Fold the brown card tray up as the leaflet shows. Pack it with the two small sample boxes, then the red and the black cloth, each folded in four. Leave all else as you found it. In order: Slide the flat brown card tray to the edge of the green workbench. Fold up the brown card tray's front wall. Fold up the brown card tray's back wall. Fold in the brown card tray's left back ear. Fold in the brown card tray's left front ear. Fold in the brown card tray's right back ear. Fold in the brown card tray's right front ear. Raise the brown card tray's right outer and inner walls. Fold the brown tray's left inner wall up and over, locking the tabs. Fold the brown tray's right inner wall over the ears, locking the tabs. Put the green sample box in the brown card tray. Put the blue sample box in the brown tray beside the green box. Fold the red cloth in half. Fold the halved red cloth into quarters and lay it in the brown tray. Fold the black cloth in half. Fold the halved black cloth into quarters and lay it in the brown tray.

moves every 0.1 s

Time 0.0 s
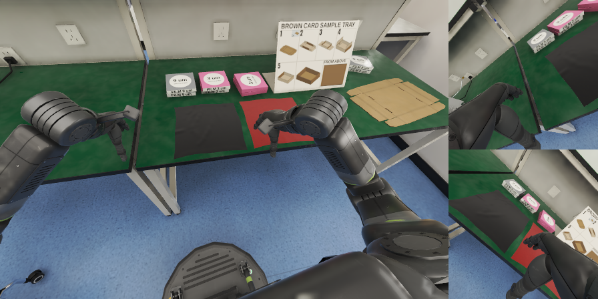C554 R540601337500600500470500595096t515488623i521606624m504606625r487607622l472604602e604600288 L431601330500600500530500405096t515512623i521394624m504394625r487393622l472396602e391587253 E482546

R500499499 L500499499
E491500
E470499
E438497
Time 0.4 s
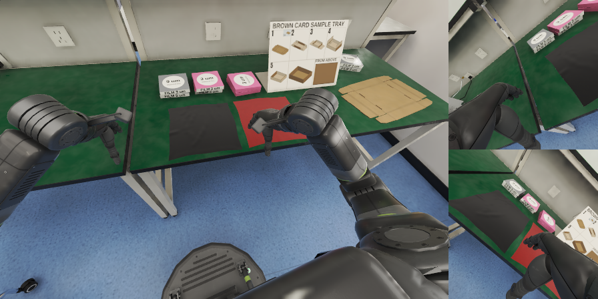C553 R533601339500600500464500593096t515488623i521606624m504606625r487607622l472604602e600600294 L425601325500600500536500407096t515512623i521394624m504394625r487393622l472396602e389587246 E479546

E405496
E376494
E357494
E350493
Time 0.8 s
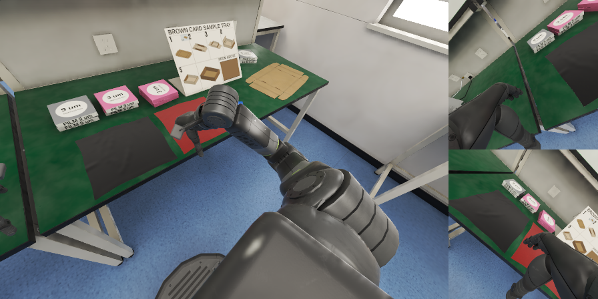C549 R476602339500600500422500563096t515488623i521606624m504606625r487607622l472604602e556602334 L389602274500600500578500437096t515512623i521394624m504394625r487393622l472396602e397588188 E449545

E355494
E372494
E399496
E435497
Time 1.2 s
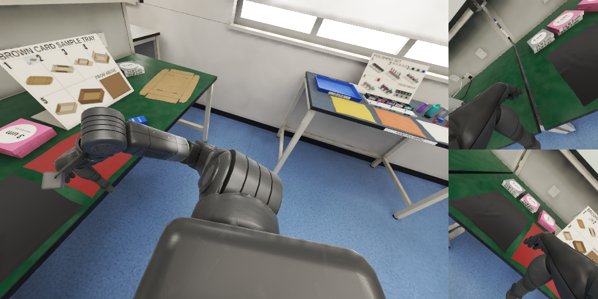C543 R425604310500600500401500515096t515488623i521606624m504606625r487607622l472604602e497603347 L383604210500600500599500486096t515512623i521394624m504394625r487393622l472396602e434590140 E419543

hold
hold
hold
hold
hold
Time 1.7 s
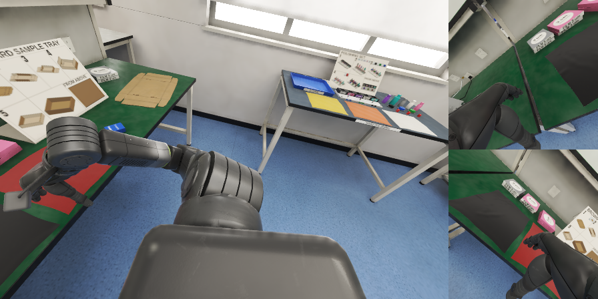C542 R419604304500600500400500507096t515488623i521606624m504606625r487607622l472604602e488604346 L385604201500600500600500493096t515512623i521394624m504394625r487393622l472396602e442590135 E414543

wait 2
E509500
E531501
E562502
E594504
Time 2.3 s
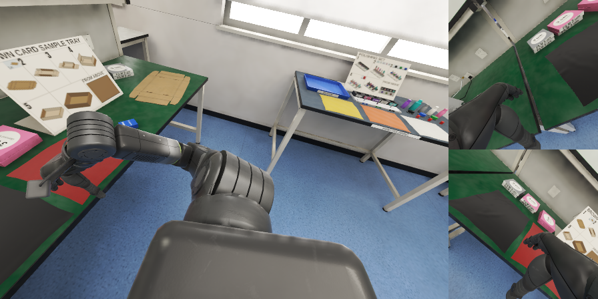C543 R427604313500600500402500517096t515488623i521606624m504606625r487607622l472604602e500603347 L383604213500600500598500483096t515512623i521394624m504394625r487393622l472396602e432590142 E420543

E622504
E643505
E655505
E658506
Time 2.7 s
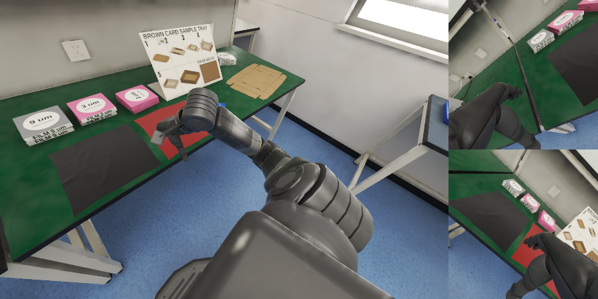C549 R483602341500600500426500568096t515488623i521606624m504606625r487607622l472604602e563602330 L392602281500600500574500432096t515512623i521394624m504394625r487393622l472396602e395588194 E452544

E650505
E632505
E605504
E572503
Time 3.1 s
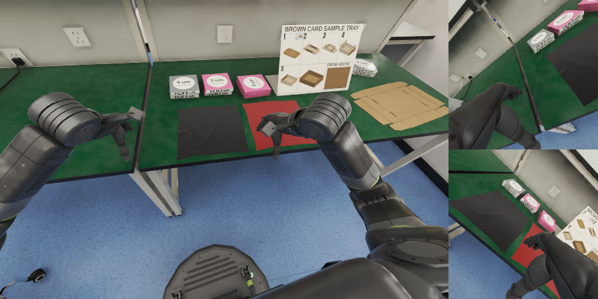C553 R547601334500600500476500597096t515488623i521606624m504606625r487607622l472604602e608600281 L438601334500600500524500403096t515512623i521394624m504394625r487393622l472396602e392587261 E486546

hold
hold
hold
hold
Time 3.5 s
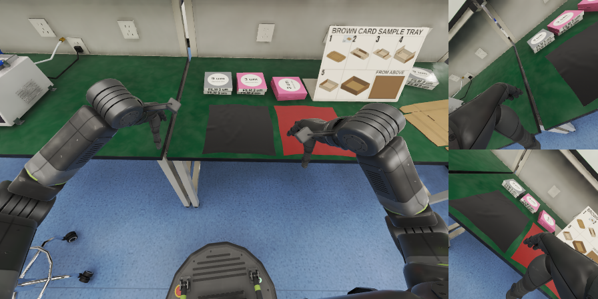C554 R560601327500600500490500599096t515488623i521606624m504606625r487607622l472604602e613600266 L452601342500600500510500401096t515512623i521394624m504394625r487393622l472396602e397587276 E494546

hold
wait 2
B500499500
B500496500
B501492499
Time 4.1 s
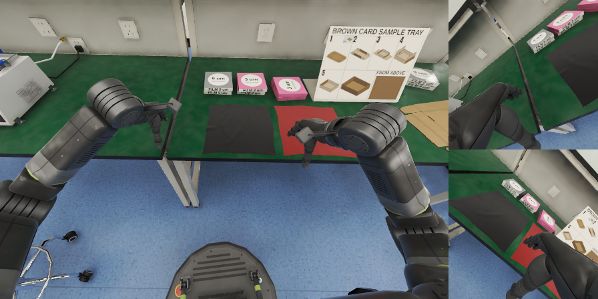C554 R560601327500600500490500599096t515488623i521606624m504606625r487607622l472604602e613600266 L453601342500600500510500401096t515512623i521394624m504394625r487393622l472396602e398587276 E494546

B501487499
B501482499
B501477499
B502473498
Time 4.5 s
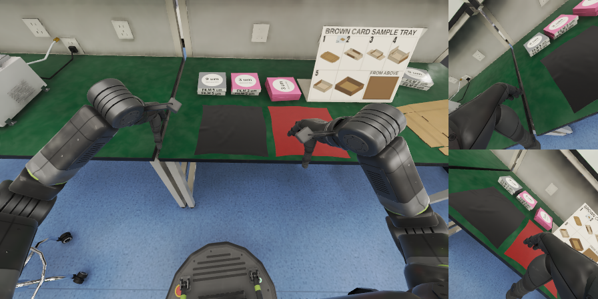C554 R560601327500600500490500599096t515488623i521606624m504606625r487607622l472604602e612600266 L453601342500600500510500401096t515512623i521394624m504394625r487393622l472396602e396587275 E494546

B502468498
B502463498
B502460498
B503456497
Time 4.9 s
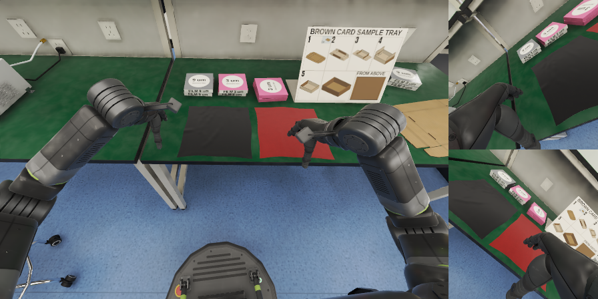C554 R560601327500600500490500599096t515488623i521606624m504606625r487607622l472604602e611600266 L453601342500600500510500401096t515512623i521394624m504394625r487393622l472396602e395587275 E494546

B503452497
B503448497
B503445497
B503441496
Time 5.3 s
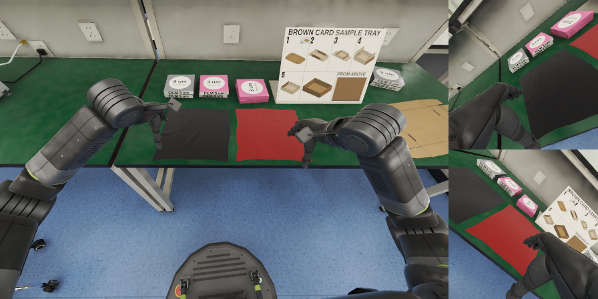C554 R560601327500600500490500599096t515488623i521606624m504606625r487607622l472604602e610600266 L453601342500600500510500401096t515512623i521394624m504394625r487393622l472396602e395587275 E494546

B504438496
B504436496
B504434496
B504432496
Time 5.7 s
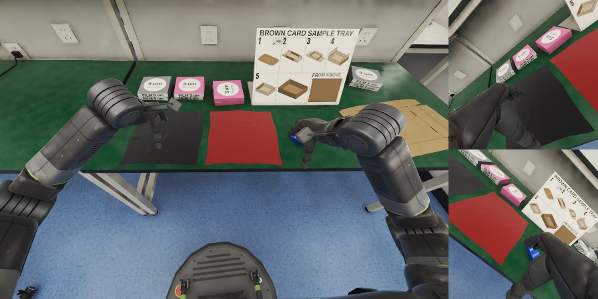C554 R560601327500600500490500599096t515488623i521606624m504606625r487607622l472604602e610600265 L453601342500600500510500401096t515512623i521394624m504394625r487393622l472396602e394587275 E494546

B504430496
B504430496
B504427495
B504426495
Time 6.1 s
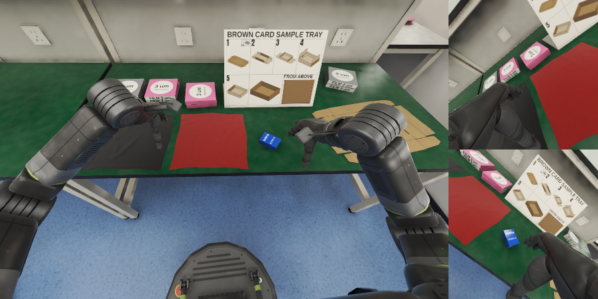C554 R560601327500600500490500599096t515488623i521606624m504606625r487607622l472604602e609600266 L453601342500600500510500401096t515512623i521394624m504394625r487393622l472396602e394587275 E494546

B504426496
B505425496
B505427495
B504426495
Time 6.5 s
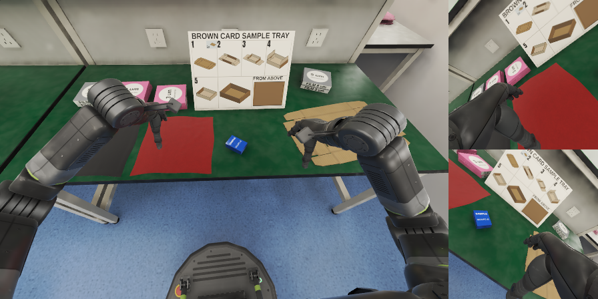C554 R560601327500600500490500599096t515488623i521606624m504606625r487607622l472604602e609600265 L453601342500600500510500401096t515512623i521394624m504394625r487393622l472396602e393587275 E494546

B504427496
B504428496
B504429496
B504430496
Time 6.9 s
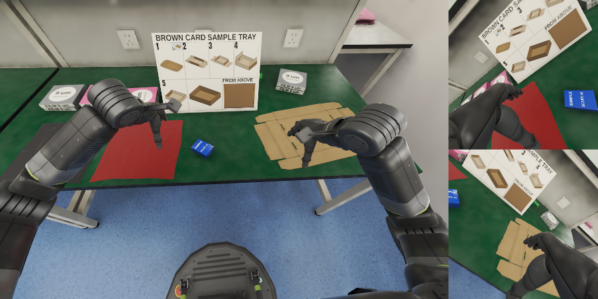C554 R560601327500600500490500599096t515488623i521606624m504606625r487607622l472604602e609600265 L452601342500600500510500401096t515512623i521394624m504394625r487393622l472396602e393587275 E494546

B504433496
B504434496
B503437496
B503440496
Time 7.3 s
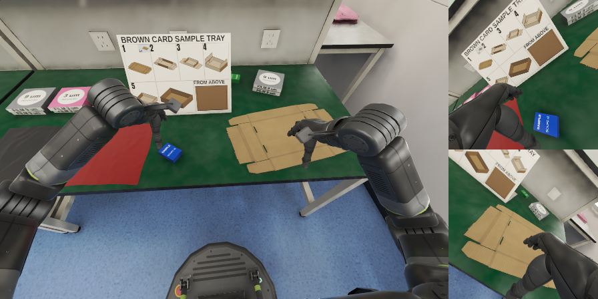C554 R560601327500600500490500599096t515488623i521606624m504606625r487607622l472604602e610600265 L452601342500600500510500401096t515512623i521394624m504394625r487393622l472396602e394587275 E494546

B503443496
B504446497
B503450497
B503454497
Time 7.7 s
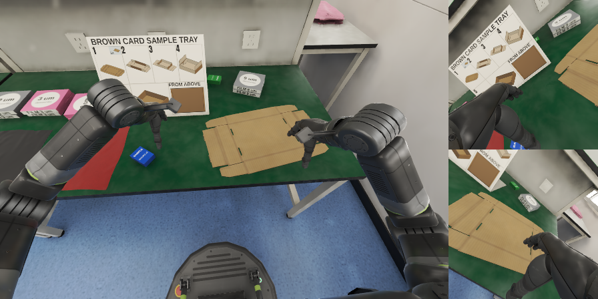C554 R560601327500600500490500599096t515488623i521606624m504606625r487607622l472604602e610600266 L452601342500600500510500401096t515512623i521394624m504394625r487393622l472396602e394587275 E494546

B503458497
B502461498
B502465498
B502470498
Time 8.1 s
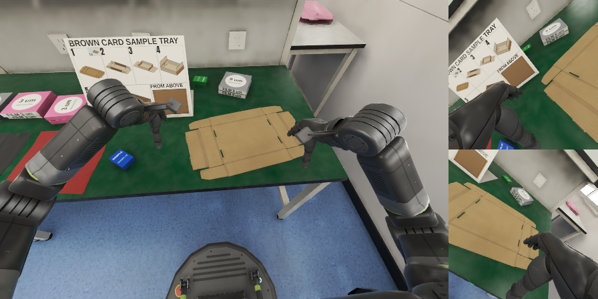C554 R560601327500600500490500599096t515488623i521606624m504606625r487607622l472604602e611600266 L452601342500600500510500401096t515512623i521394624m504394625r487393622l472396602e395587275 E494546

B502474498
B501479499
B501484499
B500488499
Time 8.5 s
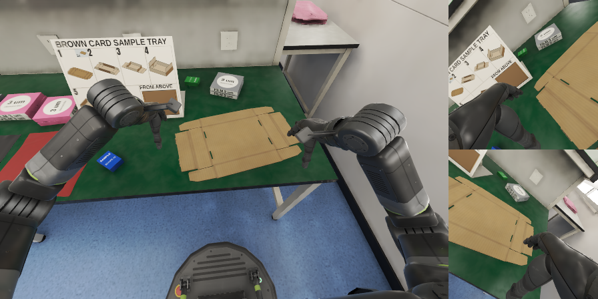C554 R560601327500600500490500599096t515488623i521606624m504606625r487607622l472604602e612600266 L452601342500600500510500401096t515512623i521394624m504394625r487393622l472396602e396587275 E494546

B500493500
hold
hold
hold
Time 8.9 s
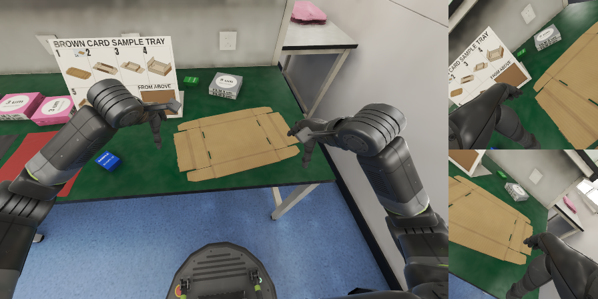C554 R560601327500600500490500599096t515488623i521606624m504606625r487607622l472604602e613600266 L452601342500600500510500401096t515512623i521394624m504394625r487393622l472396602e397587276 E494546

Rm500497500
Ri498500500m500480498r500487501l500497502
Ri496500500m501453483r500460494l502476507
Ri495500500m502445459r502440468l506444494
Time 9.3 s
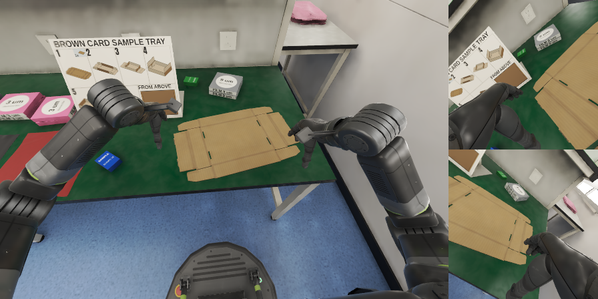C554 R560601327500600500490500599084t515488623i518605624m505569615r487576619l473587609e613600266 L452601342500600500510500401096t515512623i521394624m504394625r487393622l472396602e397587276 E494546

Rm502462455r503451451l507440465
Ri498500500m501486469r503477455l504464454
Rl501493468
Rm500500496r500500492l500501487
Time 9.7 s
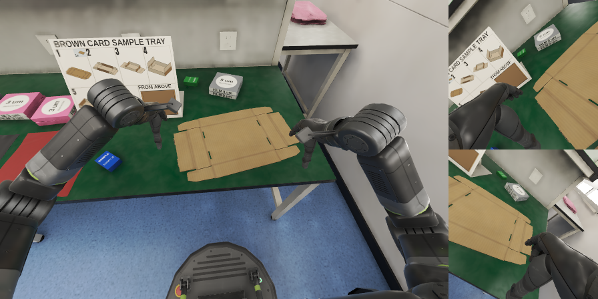C554 R560601327500600500490500599072t515488623i515605624m506544575r490540568l478539564e613600266 L453601342500600500510500401096t515512623i521394624m504394625r487393622l472396602e397587276 E494546

Rt500501500i500499500r500501497l501501495
R498500503t500504501i500496501m500500499r500501498 L502500499500502500500
R496501507500499500500t500508502i500492502m500500497r500500498l501500498 L505501500500504500500
R492503514i500495502m500500498 L510504501500508500500
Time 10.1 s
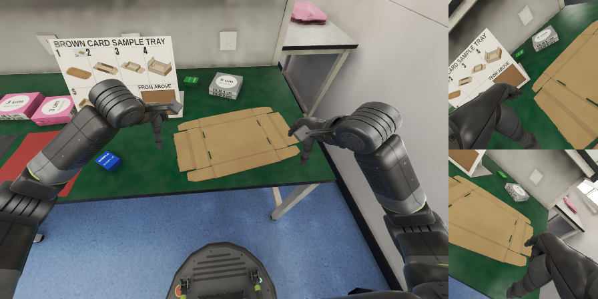C554 R559602329500600500489500599063t515493624i515599625m506544573r490540566l479539560e613601267 L454602343500600500507500400096t515512623i521394624m504394625r487393622l472396602e398587276 E494546

R490504520500499500500t500503501i500498501l500500499 L515505502500511500500
R488505524501498500500t500499500i500501500m500500502 L517506503500513500500
R488505524501498500500t500499499r500500501 L518506503500513500500
R488506524500498500500t500501500 L517506502501513500500
